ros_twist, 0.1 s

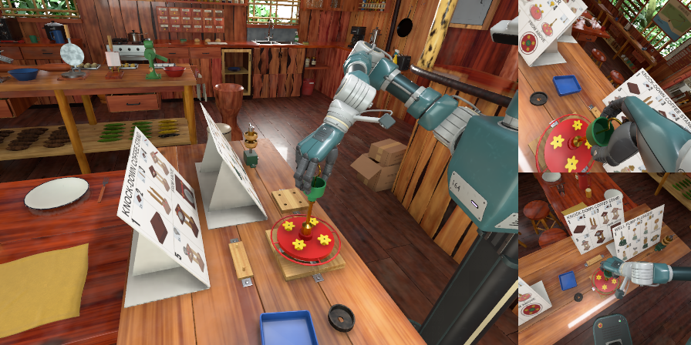R 472 21 233, 1 1 -100, 75 66 1, 49, tips 15 14 125, 24 79 126, 6 78 126, -10 40 66, -21 39 60. Base. Camera 587 576 593, 3 -85 -52, -100 -6 4

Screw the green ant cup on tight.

twist: {linear: {x: 0.001, y: 0.004, z: 0.001}, angular: {x: 0.00, y: 0.00, z: 0.00}}
gripper: {position: 0.033}
thumb: {thumb_x: 0.000, thumb_y: 0.000, thumb_z: 0.000}
index: {index_x: -0.005, index_y: 0.010, index_z: 0.000}
middle: {middle_x: 0.000, middle_y: 0.000, middle_z: 0.000}
ring: {ring_x: 0.000, ring_y: 0.000, ring_z: 0.000}
little: {little_x: 0.000, little_y: 0.000, little_z: 0.000}
cmd_vel: {linear: {x: 0.000, y: 0.000}, angular: {z: 0.00}}
